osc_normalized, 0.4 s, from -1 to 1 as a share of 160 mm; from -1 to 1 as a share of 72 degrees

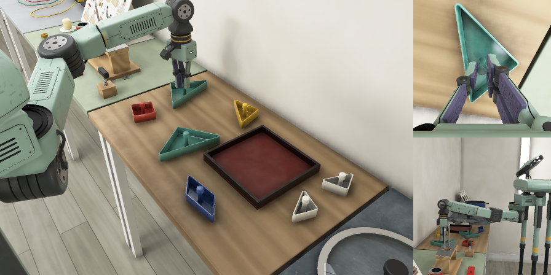R 814 171 52, 0 0 -100, 0 100 0, 15. Base. Camera 79 -567 635, 59 52 -62, 65 -76 -1

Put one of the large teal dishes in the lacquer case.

[-0.003, -0.009, 0.208, 0.000, 0.001, 0.014, 1.00, 0.000, 0.000, 0.000]
